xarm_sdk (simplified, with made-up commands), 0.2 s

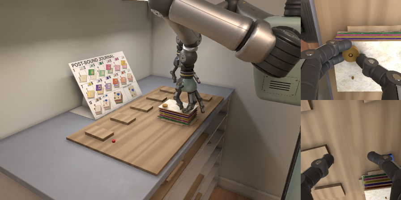R 537 -216 992, 0 0 -100, -99 13 0, 52, tips 0 -36 145, 23 103 129, 0 34 147, -23 103 129. L 403 33 952, -1 -1 -100, 99 -10 -1, 15, tips 0 16 144, 23 -8 145, 0 -17 146, -23 -78 145. Base. Camera 49 948 1373, 47 -80 -37, -86 -51 1
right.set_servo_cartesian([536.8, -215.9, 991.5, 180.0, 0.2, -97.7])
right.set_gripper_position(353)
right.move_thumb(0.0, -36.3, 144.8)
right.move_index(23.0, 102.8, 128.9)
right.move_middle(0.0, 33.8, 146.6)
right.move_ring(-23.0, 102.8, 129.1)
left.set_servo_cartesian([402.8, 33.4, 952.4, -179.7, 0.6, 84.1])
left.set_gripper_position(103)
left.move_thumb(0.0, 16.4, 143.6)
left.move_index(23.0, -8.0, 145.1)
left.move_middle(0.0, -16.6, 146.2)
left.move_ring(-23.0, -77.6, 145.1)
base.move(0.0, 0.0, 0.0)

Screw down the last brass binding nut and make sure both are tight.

right.set_servo_cartesian([536.8, -215.7, 991.6, 180.0, 0.1, -97.7])
right.set_gripper_position(351)
right.move_thumb(0.0, -36.4, 145.0)
right.move_index(23.0, 102.7, 128.9)
right.move_middle(0.0, 33.6, 146.7)
right.move_ring(-23.0, 102.8, 129.3)
left.set_servo_cartesian([402.3, 34.0, 952.7, -180.1, 0.6, 78.1])
left.set_gripper_position(4)
left.move_thumb(0.0, -12.4, 126.8)
left.move_index(23.0, 12.1, 135.0)
left.move_middle(0.0, 11.4, 132.2)
left.move_ring(-23.0, -77.2, 145.2)
base.move(-0.1, 0.0, 0.0)
